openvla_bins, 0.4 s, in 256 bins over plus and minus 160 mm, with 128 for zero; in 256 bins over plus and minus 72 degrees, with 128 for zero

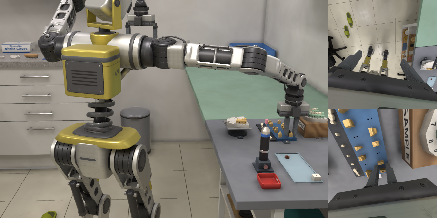R 497 91 1546, 0 95 32, 100 -1 3, 20. L -98 -299 1752, 1 95 32, 95 9 -29, 110. Base. Camera 612, 0 -95 -32

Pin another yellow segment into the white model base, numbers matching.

128 128 128 128 128 128 21 128 128 128 128 128 128 255 128 128 128
